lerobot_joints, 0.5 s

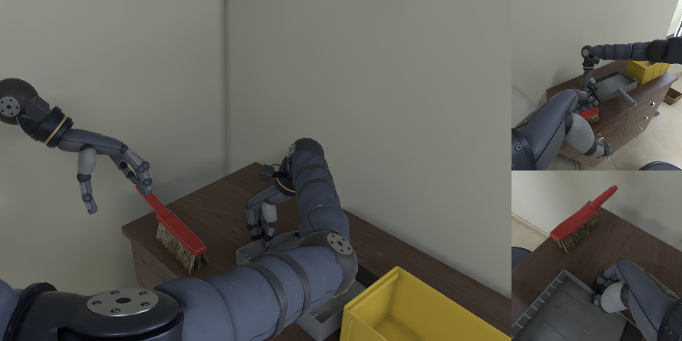R joints 64 44 -55 53 90 -88 -40, 583 -361 30, -41 -3 -91, 60 75 -29, 2, tips 15 37 124, 19 54 125, 4 53 126, -13 49 119, -28 50 110. L joints 96 23 -86 98 106 -50 25, 456 -108 233, -36 -29 -89, -57 82 -4, 80, tips 15 1 124, 21 -94 126, 4 -94 125, -13 -95 122, -27 -92 108. Torso joints 752. Camera -191 -337 694, 85 -1 -53, 1 -100 2
{"right_j1.pos": 64.2, "right_j2.pos": 43.8, "right_j3.pos": -54.7, "right_j4.pos": 53.2, "right_j5.pos": 90.2, "right_j6.pos": -88.2, "right_j7.pos": -40.0, "right_grip.pos": 2, "right_thumb_x.pos": 14.7, "right_thumb_y.pos": 37.0, "right_thumb_z.pos": 124.4, "right_index_x.pos": 19.5, "right_index_y.pos": 54.0, "right_index_z.pos": 125.1, "right_middle_x.pos": 3.9, "right_middle_y.pos": 53.1, "right_middle_z.pos": 125.9, "right_ring_x.pos": -12.8, "right_ring_y.pos": 49.2, "right_ring_z.pos": 119.5, "right_little_x.pos": -27.9, "right_little_y.pos": 50.2, "right_little_z.pos": 109.6, "left_j1.pos": 95.7, "left_j2.pos": 22.8, "left_j3.pos": -86.0, "left_j4.pos": 97.6, "left_j5.pos": 106.0, "left_j6.pos": -49.8, "left_j7.pos": 25.3, "left_grip.pos": 83, "left_thumb_x.pos": 15.0, "left_thumb_y.pos": 0.8, "left_thumb_z.pos": 124.1, "left_index_x.pos": 21.4, "left_index_y.pos": -94.3, "left_index_z.pos": 125.6, "left_middle_x.pos": 4.4, "left_middle_y.pos": -93.9, "left_middle_z.pos": 125.2, "left_ring_x.pos": -12.7, "left_ring_y.pos": -94.5, "left_ring_z.pos": 122.0, "left_little_x.pos": -26.9, "left_little_y.pos": -92.3, "left_little_z.pos": 108.0, "t1.pos": 751.5}

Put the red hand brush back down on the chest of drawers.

{"right_j1.pos": 67.3, "right_j2.pos": 44.7, "right_j3.pos": -53.8, "right_j4.pos": 55.5, "right_j5.pos": 90.1, "right_j6.pos": -91.7, "right_j7.pos": -37.7, "right_grip.pos": 23, "right_thumb_x.pos": 14.7, "right_thumb_y.pos": 30.8, "right_thumb_z.pos": 123.8, "right_index_x.pos": 20.3, "right_index_y.pos": 62.0, "right_index_z.pos": 125.0, "right_middle_x.pos": 4.0, "right_middle_y.pos": 62.4, "right_middle_z.pos": 125.1, "right_ring_x.pos": -12.8, "right_ring_y.pos": 61.7, "right_ring_z.pos": 121.6, "right_little_x.pos": -27.9, "right_little_y.pos": 61.3, "right_little_z.pos": 108.6, "left_j1.pos": 95.7, "left_j2.pos": 22.9, "left_j3.pos": -86.0, "left_j4.pos": 97.7, "left_j5.pos": 106.0, "left_j6.pos": -49.8, "left_j7.pos": 25.3, "left_grip.pos": 83, "left_thumb_x.pos": 14.9, "left_thumb_y.pos": 0.2, "left_thumb_z.pos": 124.2, "left_index_x.pos": 21.5, "left_index_y.pos": -93.9, "left_index_z.pos": 125.3, "left_middle_x.pos": 4.4, "left_middle_y.pos": -94.0, "left_middle_z.pos": 125.2, "left_ring_x.pos": -12.7, "left_ring_y.pos": -94.7, "left_ring_z.pos": 122.0, "left_little_x.pos": -27.8, "left_little_y.pos": -95.7, "left_little_z.pos": 106.3, "t1.pos": 751.5}
